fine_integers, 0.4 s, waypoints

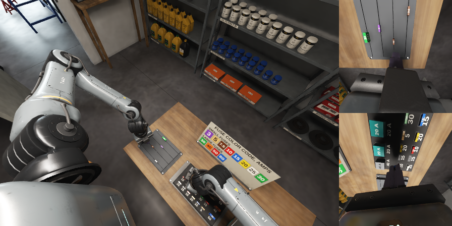R 308 39 106, -2 15 -99, -88 -47 -5, 4. L 223 340 89, 4 -10 -99, -100 1 -5, 0. Base. Camera 196 55 894, 26 41 -88, 84 -55 0
30847,3860,10641,-25889,15558,1479,370,22308,34004,8892,21807,-21981,1623,0,0,0,0

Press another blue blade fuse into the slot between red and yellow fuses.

30052,2659,7890,-24253,19992,-21,0,19803,37832,5255,21924,-23429,-951,0,-13,0,0
